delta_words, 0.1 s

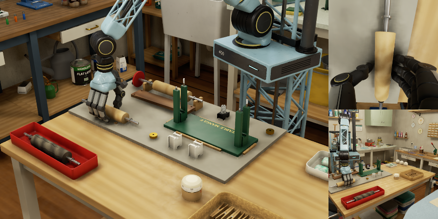R -237 899 1681, 0 100 0, -65 0 -76, 54, tips 0 -40 175, 30 38 178, 0 37 178, -30 37 178. Base. Camera 936, -1 47 88, 100 2 0

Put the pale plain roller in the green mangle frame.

R right 0 close 15t500510500i500490500m500495500r500495500 B500500500
